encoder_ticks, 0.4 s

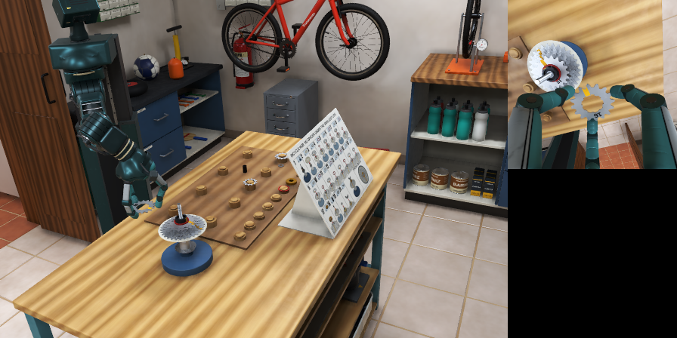R joints -13 80 39 41 -106 115, 647 207 220, 0 0 -100, 8 -100 0, 63, tips 0 -40 152, 35 20 152, -35 20 152. Torso joints 590. Base. Camera 1766 404 849, -89 9 -45, 13 99 -7
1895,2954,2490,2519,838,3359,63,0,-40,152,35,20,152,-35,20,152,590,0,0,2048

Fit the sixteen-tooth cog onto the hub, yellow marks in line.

1895,2954,2490,2519,838,3360,48,0,-36,151,30,19,151,-30,18,151,590,0,0,2058
